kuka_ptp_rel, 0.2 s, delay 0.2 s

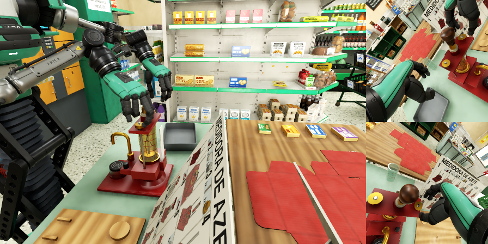R joints 40 24 -53 108 11 -99 70, 478 -70 1029, 0 1 -100, 95 -31 0, 43, tips 15 18 125, 24 76 126, 6 76 126, -10 40 66, -21 39 60. L joints 58 56 -71 113 52 -57 32, 478 138 1031, 0 0 -100, -89 46 0, 44, tips 15 -17 125, 23 -76 126, 6 -77 125, -10 -40 66, -22 -39 59. Torso joints 405. Camera 691 -558 1255, -16 90 -41, 99 17 -1

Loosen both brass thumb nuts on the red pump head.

R: PTP_REL {A1 -0.54, A2 -0.36, A3 -0.55, A4 -1.15, A5 -0.77, A6 0.92, A7 0.71}
R: GRIP(43.6)
L: PTP_REL {A1 -0.01, A2 0.03, A3 0.00, A4 -0.07, A5 0.08, A6 0.08, A7 -0.09}
